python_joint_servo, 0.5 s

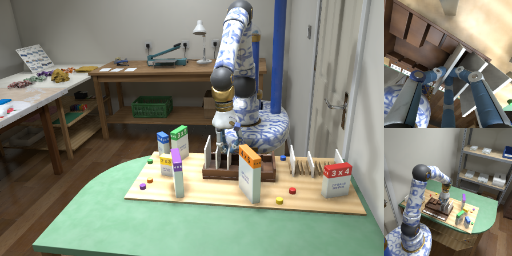R joints 3 17 -6 113 7 50 78, 463 -38 93, 1 7 -100, -1 -100 -7, 2, tips 0 -12 146, 7 5 145, -5 5 145. Torso joints 515. Base. Camera 1473 51 596, -91 -19 -38, -18 98 -5
arm.servo_j([0.051, 0.298, -0.098, 1.979, 0.124, 0.868, 1.356])
arm.gripper.move(0.002)
arm.move_thumb(0.000, -0.012, 0.146)
arm.move_index(0.007, 0.005, 0.145)
arm.move_middle(-0.005, 0.005, 0.145)
torso.move(0.515)
base.move(0.000, 0.000, 0.000)

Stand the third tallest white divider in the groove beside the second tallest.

arm.servo_j([0.052, 0.298, -0.098, 1.980, 0.125, 0.867, 1.355])
arm.gripper.move(0.008)
arm.move_thumb(0.000, -0.015, 0.146)
arm.move_index(0.010, 0.007, 0.145)
arm.move_middle(-0.008, 0.007, 0.145)
